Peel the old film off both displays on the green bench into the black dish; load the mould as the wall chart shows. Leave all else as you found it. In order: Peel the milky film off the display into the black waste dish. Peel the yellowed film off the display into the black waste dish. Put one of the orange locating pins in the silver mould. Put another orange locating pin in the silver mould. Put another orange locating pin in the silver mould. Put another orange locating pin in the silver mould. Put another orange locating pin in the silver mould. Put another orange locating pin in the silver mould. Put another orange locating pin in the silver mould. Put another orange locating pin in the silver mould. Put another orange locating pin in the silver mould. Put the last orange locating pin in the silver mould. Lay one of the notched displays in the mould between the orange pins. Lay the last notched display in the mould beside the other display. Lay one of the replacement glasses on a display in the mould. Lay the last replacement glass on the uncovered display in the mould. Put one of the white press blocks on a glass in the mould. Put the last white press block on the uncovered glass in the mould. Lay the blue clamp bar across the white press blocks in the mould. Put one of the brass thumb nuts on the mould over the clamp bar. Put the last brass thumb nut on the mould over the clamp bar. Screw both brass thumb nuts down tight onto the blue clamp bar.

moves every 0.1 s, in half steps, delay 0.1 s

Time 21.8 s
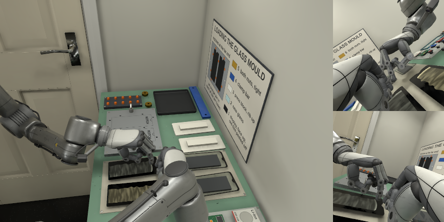C535 R496645381468577555511445583000t522547587i519551634m507547580r489544572e443606282 L489646386560580495420560506000t522453587i518444633m507453581r489456572e366644433

hold
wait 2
R498498501
hold
L499498503
R497498499
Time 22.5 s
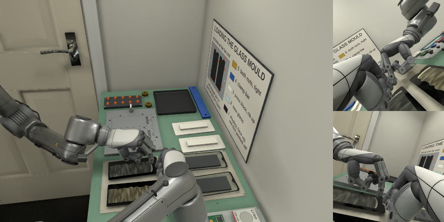C535 R496646382468577555511445583000t522547587i519551634m507547580r489544572e443606283 L489646386560580495420560506000t522453587i518444633m507453581r489456572e366644433

hold
hold
L499510498
L499520498
L499520498
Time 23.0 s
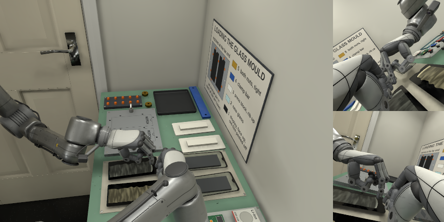C535 R496646381468577555511445583000t522547587i519551634m507547580r489544572e443606283 L489648386560580495420560506000t522453587i518444633m507453581r489456572e365645432

L498514501
L498512501
L497510499
L497506499i500502500
Li500503500
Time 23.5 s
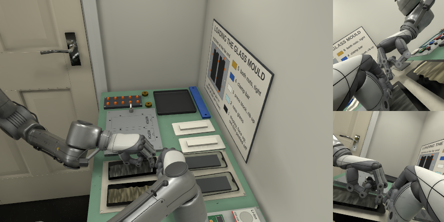C535 R496646381468577555511445583000t522547587i519551634m507547580r489544572e443606283 L489651386560580495420560506000t522453587i518443634m507453581r489456572e364645431

L500506500500500500500i500505501
hold
Li501505499
hold
R500502500
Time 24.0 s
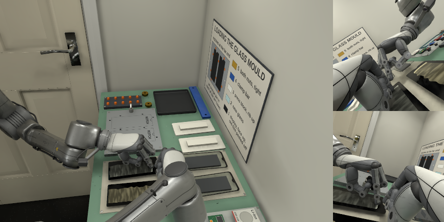C535 R496646381468577555511445583000t522547587i519551634m507547580r489544572e443606283 L489650386561579495421561506000t522453587i518445635m507453581r489456572e364645431

R499510503 L501512502i501507498
R496516505 L500514500i501508497
R496518505 Li502509496
R498516504
R499510503 Li502510496
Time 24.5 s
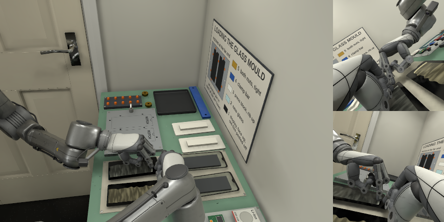C535 R496649382468577555511445583000t522547587i519551634m507547580r489544572e443608285 L489650386561579495421561506000t522453587i519446635m507453581r489456572e364645430

R500508500 Li501512496
R499508498i499501500 Li502513495
R499510498 Li503514495
Li503514494
R500508500i499502501 Li501514494
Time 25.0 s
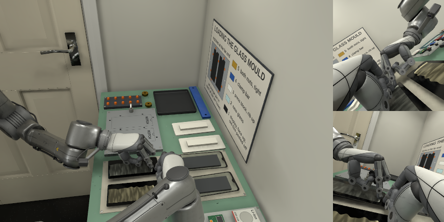C535 R496650382468577555511445583000t522547587i519551634m507547580r489544572e443608286 L489650386561579495421561506000t522453587i522447635m507453581r489456572e364645431

Li499514493
Ri499501500 Li498515493
Li497513494
Ri500501500 L495518499i498514494
Ri500499500 L494518501i501513494
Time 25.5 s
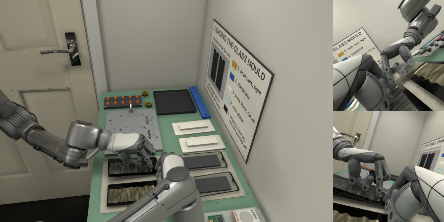C535 R496650382468577555511445583000t522547587i518554635m507547580r489544572e443608286 L489650386561579495421561506000t522453587i520448635m507453581r489456572e364645430

Ri499502501 L493518500i501514493
Ri499501500 L493516500i502514493
Ri500497499 L491516501i502513495
L491514501i503516493
L491514501i503517493
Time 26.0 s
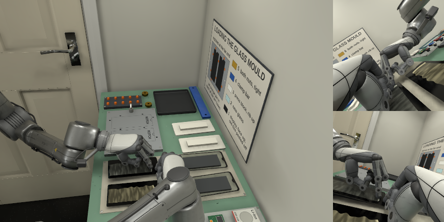C535 R496650382468577555511445583000t522547587i518553635m507547580r489544572e443608286 L487650385561579495421561506000t522453587i518444636m507453581r489456572e362645430

L491514501i504519492
Ri500497499 L488514500i504520492
L488514500
L486512499i504520492
L483512499i504519492
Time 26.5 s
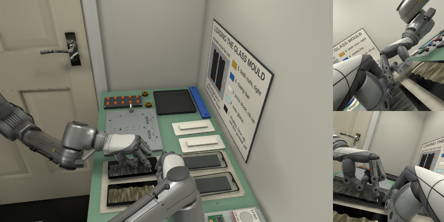C535 R496650382468577556511445583000t522547587i518553635m507547580r489544572e443608286 L486650385561579495421561506000t522453587i517442636m507453581r489456572e361646430

L483512499
L483512499
Ri500496499 L485512498i503521491
L486514496i502518493
L490514499
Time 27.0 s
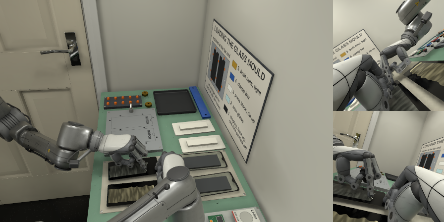C535 R496650382468577556511445583000t522547587i518553635m507547580r489544572e443608286 L482650384561579495421561506000t522453587i518444636m507453581r489456572e358646429

Li503518493
Ri501495498 Li503517493
hold
Ri501494498
L489512502i504520492e495500508
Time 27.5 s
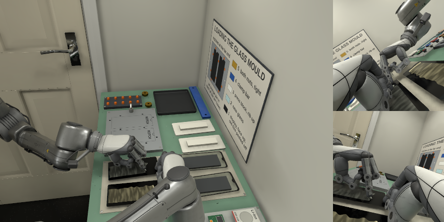C535 R496650382468577556511445583000t522547587i519553635m507547580r489544572e443608286 L482650384561579495421561506000t522453587i518443636m507453581r489456572e357646429

L481512500i505521492
L476512498
L476512498i504519492
L473514497i503516493
L473516497i503516493
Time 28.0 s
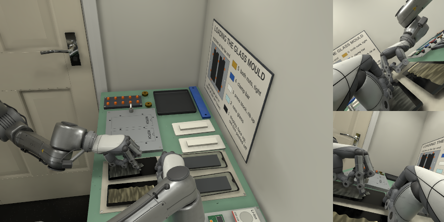C535 R496650382468577556511445583000t522547587i519552635m507547580r489544572e443608286 L477650384561579495421561506000t522453587i519447635m507453581r489456572e353647430

L473516497
L475518496
L475518496i500512494
L473518497i500513494
L473518497i501512495
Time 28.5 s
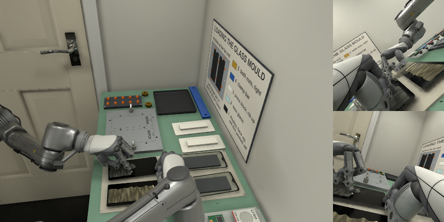C535 R496650382468577556511445583000t522547587i519552635m507547580r489544572e443608286 L471650383561579495421561506000t522453587i520449634m507453581r489456572e348647429

Ri501494498 L473518497
L473518497i499513494e479500503
L473518497
L475518496
Ri500494498 L474520495i493510495
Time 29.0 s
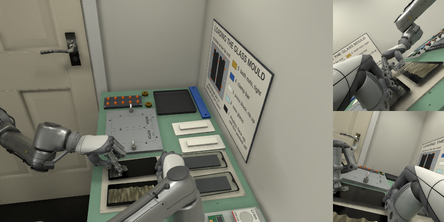C535 R496650382468577556511445583000t522547587i519552635m507547580r489544572e443608286 L465649382561579495421561506000t522453587i527451634m507453581r489456572e342647429

L475520496t500499500i494511495
L477520497i494510495
hold
L492518502i499511495
hold
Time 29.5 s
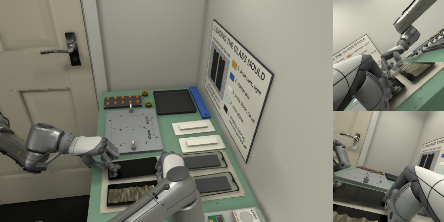C535 R496650382468577556511445583000t522547587i518553635m507547580r489544572e443608286 L462650381561579494421561506000t522452587i518448635m507453581r489456572e338647429

Li502512495
Ri501493497 L500514504
R497508499497500495500 L502508503i502515494
R496504500496500489500 L504500502
R496500500494500478500i501494498 L503492501i503515494
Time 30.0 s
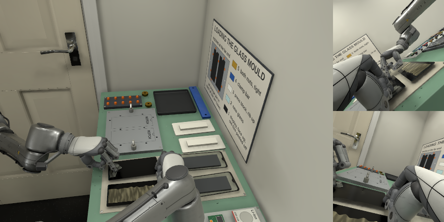C535 R496650383471578555509445583000t522547587i518552634m507547580r489544572e442608285 L462649381560579495421561506000t523452587i519449634m507453581r489456572e339647429

R495496499492500470500 L498486501i503513494
R493490500491498466500i501494498e497492464 L484482500i502509496
R491486501492498463500 L468480500i500503499
R489488504492498463500 L458490499i499495502
R487492510494498466500i500501500 L458504499i499493503e463494504
